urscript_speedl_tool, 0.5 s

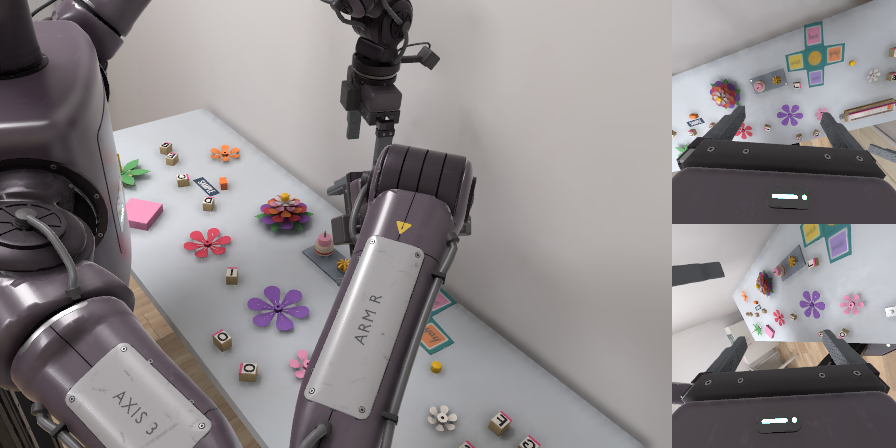R 41 459 572, -32 68 66, 16 73 -67, 110. L 79 442 772, 0 100 0, 30 0 -95, 110. Base. Camera 733, 4 61 79, 100 -7 0

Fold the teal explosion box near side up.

speedl(in_tool([-0.031, -0.010, 0.131, -0.60, -0.17, -0.26]), a=5) # right
rq_move(0) # right
speedl(in_tool([0.000, -0.001, 0.000, 0.00, 0.00, 0.00]), a=5) # left
rq_move(0) # left
set_base([0.000, 0.000, 0.000])
